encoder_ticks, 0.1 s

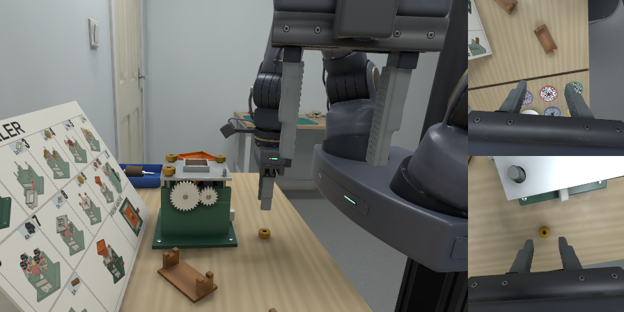R joints -42 48 -11 122 -22 23 62, 322 -22 88, 0 0 -100, -12 -99 0, 39. L joints 36 5 27 107 -24 67 -105, 374 331 292, 0 0 -100, -96 27 0, 60. Torso joints 528. Base. Camera 490 553 345, -16 -95 -27, -99 15 6
1575,2596,1922,3434,1793,2314,2751,39,2456,2109,2358,3268,1771,2809,853,60,528,0,0,2048

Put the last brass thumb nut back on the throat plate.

1586,2629,1934,3436,1752,2278,2700,39,2456,2109,2358,3268,1771,2809,853,60,528,0,0,2048
